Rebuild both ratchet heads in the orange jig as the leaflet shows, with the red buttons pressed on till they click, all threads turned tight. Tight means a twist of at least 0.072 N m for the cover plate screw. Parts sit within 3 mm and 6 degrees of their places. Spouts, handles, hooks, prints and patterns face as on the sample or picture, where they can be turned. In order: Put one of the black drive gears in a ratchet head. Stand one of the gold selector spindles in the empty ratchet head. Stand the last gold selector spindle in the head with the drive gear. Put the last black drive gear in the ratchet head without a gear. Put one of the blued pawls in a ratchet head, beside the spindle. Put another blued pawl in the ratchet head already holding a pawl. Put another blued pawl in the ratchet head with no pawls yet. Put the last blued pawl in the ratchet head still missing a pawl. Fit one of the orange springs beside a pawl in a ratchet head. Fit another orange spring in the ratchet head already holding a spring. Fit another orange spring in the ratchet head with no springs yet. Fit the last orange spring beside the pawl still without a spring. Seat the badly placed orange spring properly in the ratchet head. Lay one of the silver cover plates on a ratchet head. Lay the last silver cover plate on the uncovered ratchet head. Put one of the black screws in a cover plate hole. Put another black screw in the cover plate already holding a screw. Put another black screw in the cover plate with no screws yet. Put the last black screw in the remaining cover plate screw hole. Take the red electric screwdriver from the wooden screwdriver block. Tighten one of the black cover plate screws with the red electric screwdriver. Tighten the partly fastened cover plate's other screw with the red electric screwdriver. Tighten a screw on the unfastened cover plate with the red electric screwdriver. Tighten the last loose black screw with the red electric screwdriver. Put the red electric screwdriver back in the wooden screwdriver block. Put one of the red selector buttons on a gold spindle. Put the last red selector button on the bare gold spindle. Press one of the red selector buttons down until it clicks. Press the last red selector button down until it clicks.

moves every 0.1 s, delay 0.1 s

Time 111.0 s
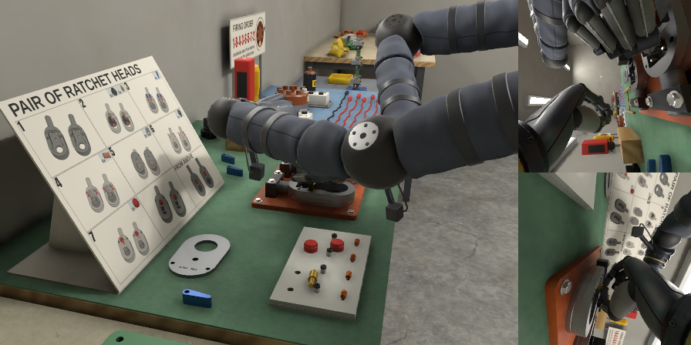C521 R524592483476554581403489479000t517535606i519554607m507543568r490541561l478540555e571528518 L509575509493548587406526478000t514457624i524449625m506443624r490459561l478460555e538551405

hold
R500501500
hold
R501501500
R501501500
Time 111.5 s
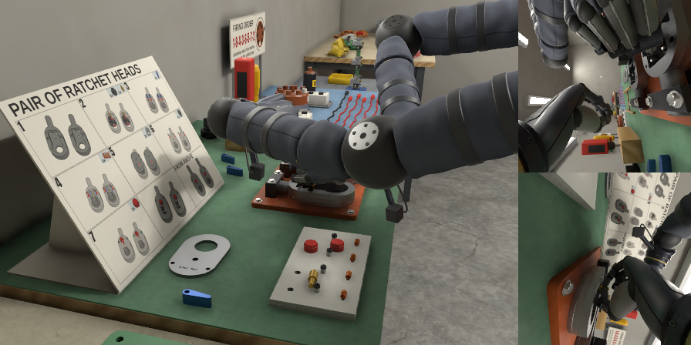C521 R524593483476554581403489479000t517535606i519554607m507543568r490541561l478540555e571529518 L509575509493548587406526478000t514457624i524449625m506443624r490459561l478460555e538551405

R500501500t500501500i500499500
Rt500499500i500501500
Rt500497500i500502500
Rt500496500i499504500
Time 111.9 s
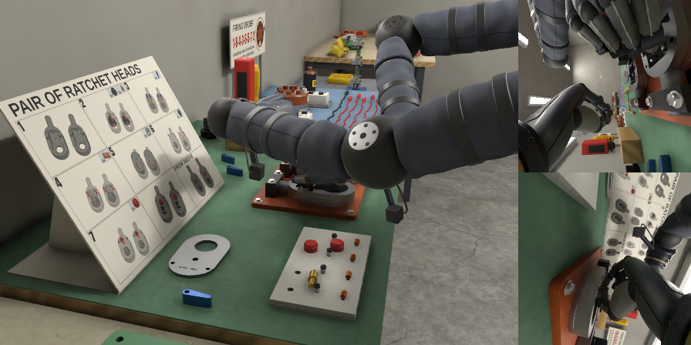C521 R524593483476554581403489479000t517535606i519554608m507543568r490541561l478540555e571529518 L509575509493548587406526478000t514457624i524449625m506443624r490459561l478460555e538551405

Ri499506500m500500501r500500501l500500501
Rt500499500m500500502r500500502l500500502
Rt500501500m500499503r500499503
Rm500499503r500499503l500500502
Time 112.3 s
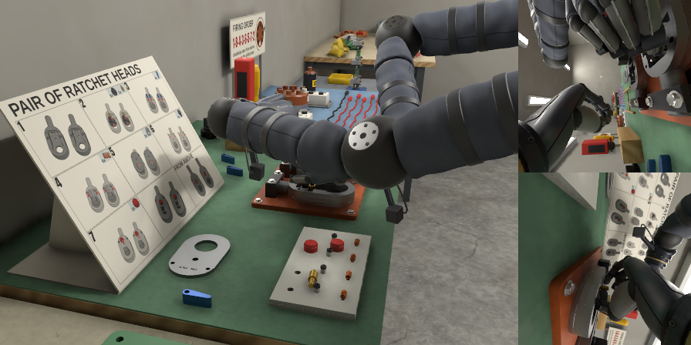C521 R524593483476554581403489479005t517532606i518560608m507543570r491541562l478540556e571529518 L509575509493548587406526478000t514457624i524449625m506443624r490459561l478460555e538551405

Rm500500502
Rm500500502r500500502l500500502
R500497500l501499502
R500493500m500501502
R501487500
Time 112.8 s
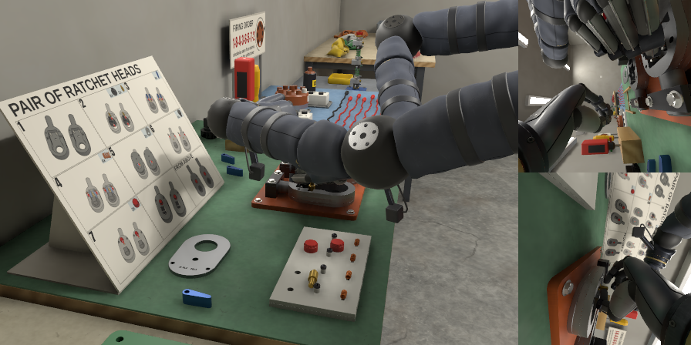C521 R524592483476554581403489479004t517533606i518561608m507543573r491540565l479540559e571528518 L509575509493548587406526478000t514457624i524449625m506443624r490459561l478460555e538551405

R501483500r499500501
R500485500e499489501
R500491500
R500495500
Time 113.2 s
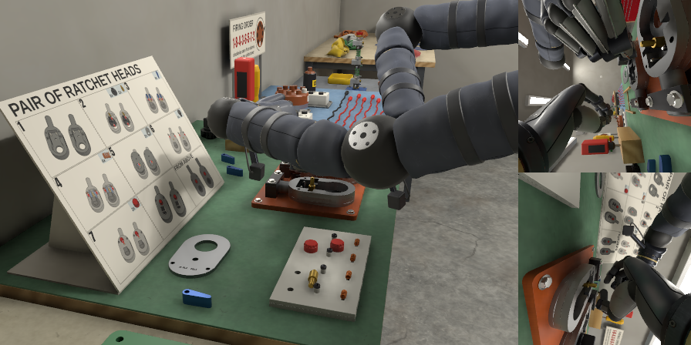C521 R525586483476554581403489479004t517533606i518561608m507543574r490540566l479539559e571524519 L509575509493548587406526478000t514457624i524449625m506443624r490459561l478460555e538551405

hold
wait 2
Lt501499500i500500501
Lt500511503i501486504m499506494
Lt500524504i498467504m499516476r500500502l501500501
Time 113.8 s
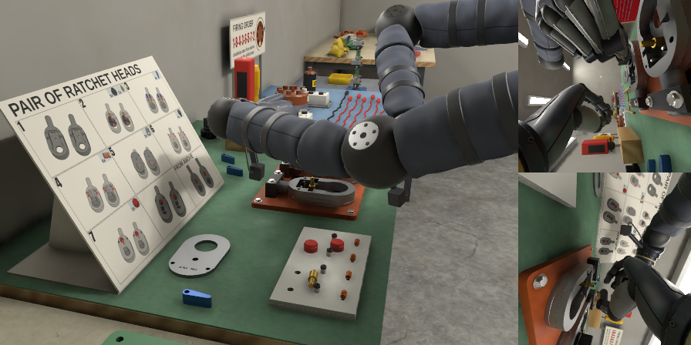C521 R525585483476554581403489479004t517533606i518561608m507543574r490540566l479539559e571524519 L509575509493548587406526478000t515458624i524448626m506443624r490459561l478460555e538551405

Lt501543501i493453498m499514460l500500502
Lt501539498i493465497m501505461
Lt500531496m501499477r500500502l500500502
Lt500517496i496487496r500500502
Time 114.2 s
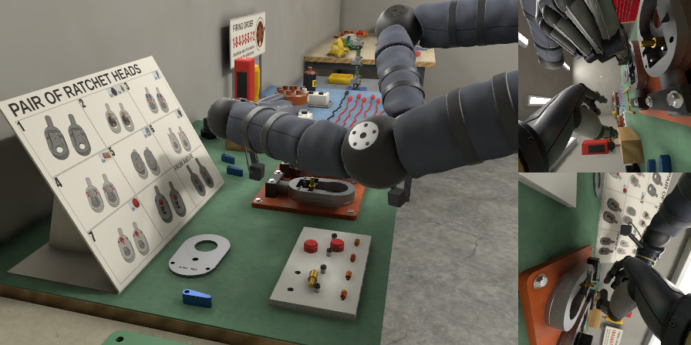C521 R525585483476554581403489479004t517533606i518561608m507543574r490540566l479539559e571524519 L509575509493548587406526478054t515500626i518404627m506458581r490459563l478460557e538551405

Lm500499496r500500502l500500502
R500500500 Lm500499497r500500502
hold
Lr500501501l501501501
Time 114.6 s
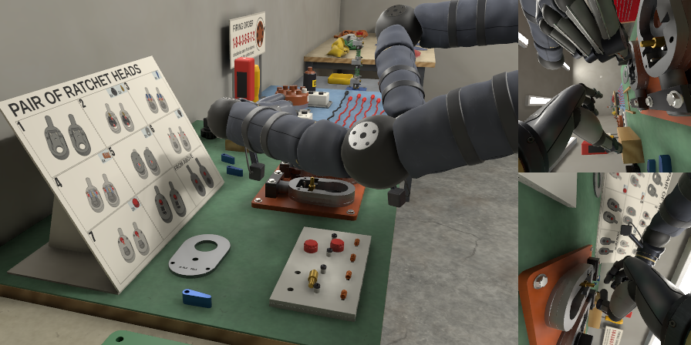C521 R525586483476554581403489479004t517533606i518561608m507543574r490540566l479539559e571524519 L509575509493548587406526478072t515512623i515394624m506456574r490459565l478460559e538551405

L500500499t500488502i500506502
R502498501498500500500 L501500497500499499500t500484500i500511502
R505495502495500498500 L501500493499496497500t500484496i500512501
R509490505490499497500 L502500486498491494500t500488490i500511497
R513486506486499496500 L503500480498488492500t501488484i500510491
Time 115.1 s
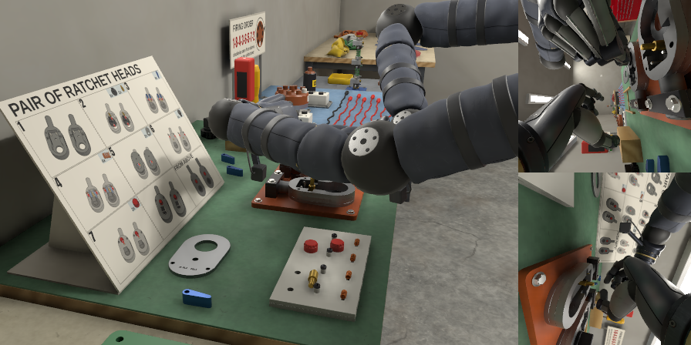C521 R527584484477560576403489479004t517533606i518561608m507543574r490540566l479539559e574522524 L509575506490550586409530472046t516493620i515409625m506456574r490460566l479461559e537555398

R517483507484499495500 L504499475498486490500t501489487i501513483
R518483508483499494500 L505498474499485489500t501487491i501511485
R518487509482499493500e532488535 L504499474499485489500t500489497i501510491
R517490510481499494500e536489534 L504499474498485488500t501489499i501510498
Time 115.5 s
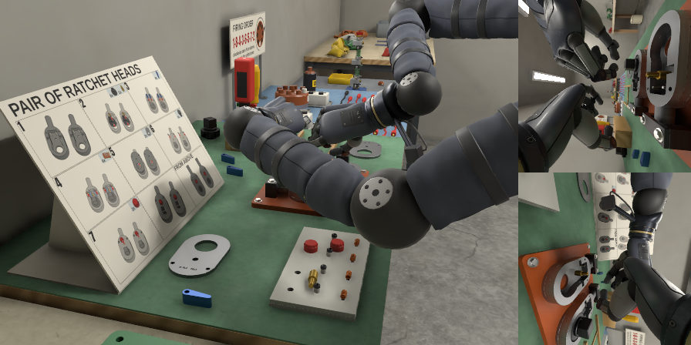C521 R533578486481577561402492480004t517533606i518561608m507543574r490540566l479539559e585517539 L510575496481554582421541455025t517480607i516423609m506456574r490460566l479461559e539565379

R517494510481499494500 L504500474498484488500t500494500i501509500
R518497510482499494500 L504500474498484489500t499503499i500501499m500500499r500500499l500500499
R518499509482499494500 L504499474498485489500t499508500i500502500m500501500r500500501l500500501e502498461
R517499510482499494500 L503499474498485488500t500501500i500504500m500500501r500500501l500500501e499492462
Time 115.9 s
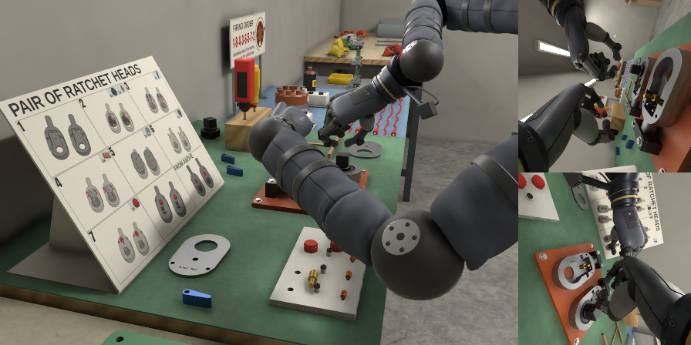C521 R541577489488592537402495480004t517533606i518561608m507543574r490540566l479539559e603516551 L511575485472561574442551437017t516475606i517431607m506456574r490460566l479461559e541566362

R517499510482499494500 L503499474498485488500m500500501l500500501
R517499510482499494500 L503499475498485489500
R516499509483499494500 L503499475498485489500t501496500r500500499
R513500507486499495500 L504499474498485488500i500501500e509498474
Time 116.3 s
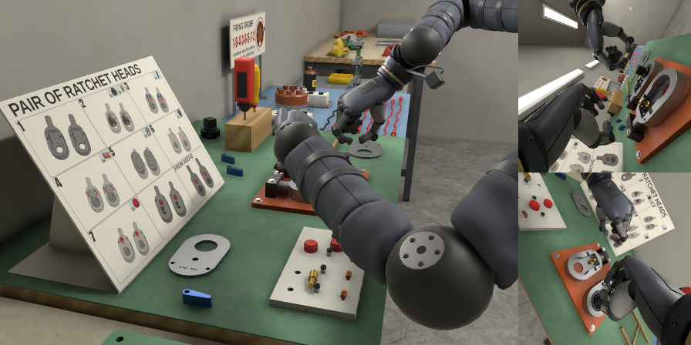C521 R549577492496599511402498479004t517533606i518561608m507543574r490540566l479539559e622515559 L512575473467568565466556424014t517474606i517435608m506457575r490460567l479461560e541560347

R507500504491500497500 L504499474498484488500t500499500
R503500502496500499500 L502499475498484488500t500499499i501503499m500500498r500500499l500500498
L501499475498484488500t500501500i500501500m500500499r500500501l500500499
L501500474497484488500t500498499i500503499m500500499r500500499
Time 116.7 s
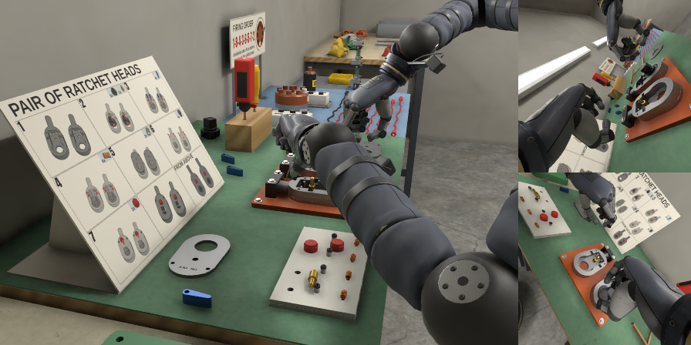C521 R552577493500600500402500479004t517533606i518561608m507543574r490540566l479539559e628515560 L514575461466577554498557418010t517472606i518437607m506457573r490460566l478461559e550567340

L502500474497484488500t500499500i499499500m500500501r500500501
L502500474498484489500i500499500
L502502474498484489500t500500501
L502505475497484489500
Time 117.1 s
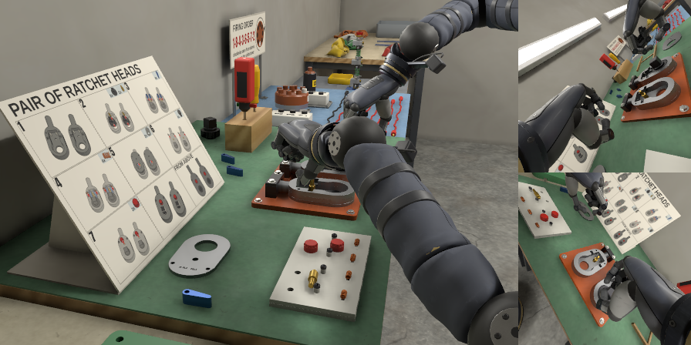C521 R552577493500600500402500479004t517533606i518561608m507543574r490540566l479539559e627515560 L514575450467583545524553419010t517471606i518436608m506457574r490460566l478461559e560573336

L502508475497485489500
L502510475497485488500
L502511474497485488500
L502511474498484489500
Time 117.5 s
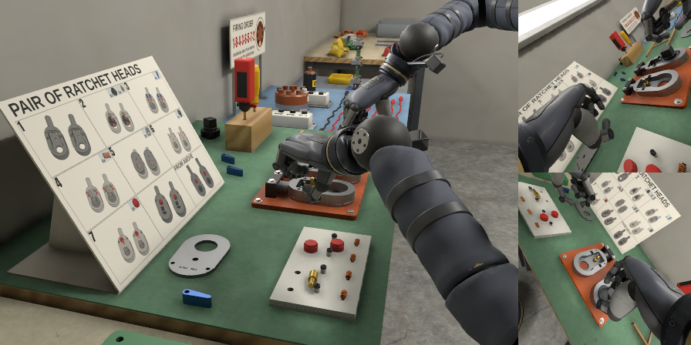C521 R552577493500600500402500479004t517533606i518561608m507543574r490540566l479539559e627515560 L515579439474590535550544425010t517471607i518436608m506457574r490460566l478461559e566576333

L502511475498484489500
L502511475497485489500
L501511474497485489500
L501511474497485489500
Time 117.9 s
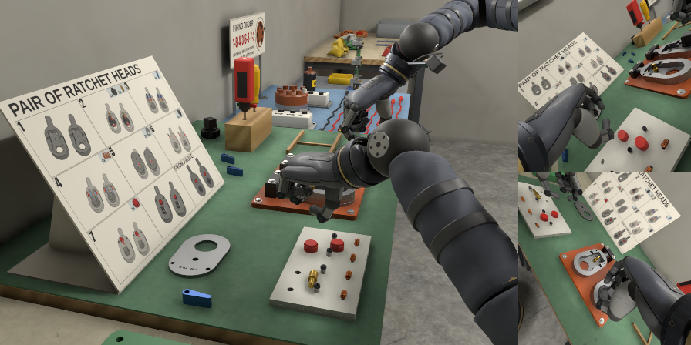C521 R552577493500600500402500479004t517533606i518561608m507543574r490540566l479539559e627515560 L516584427482595527572531439010t517471607i518436608m506457574r490460566l478461559e572578330

L501511474497485489500
L501511474497484488500
L501511474497484488500
L502511475498485489500
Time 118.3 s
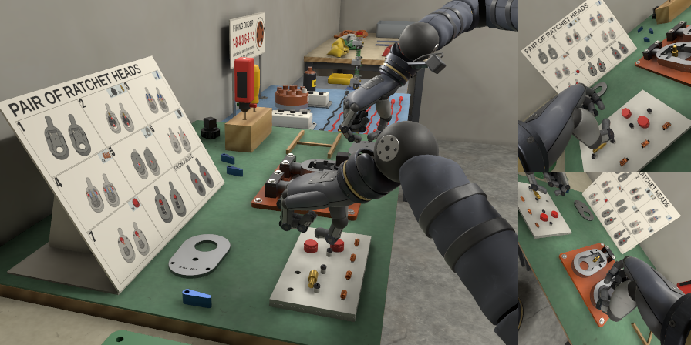C521 R552577493500600500402500479004t517533606i518561608m507543574r490540566l479539559e627515560 L517590414495598520590513459010t517471607i518436608m506457574r490460566l478461559e576578329

L501510477498486490500
L501509480498489492500
L501506487498493495500
L500503494499496497500
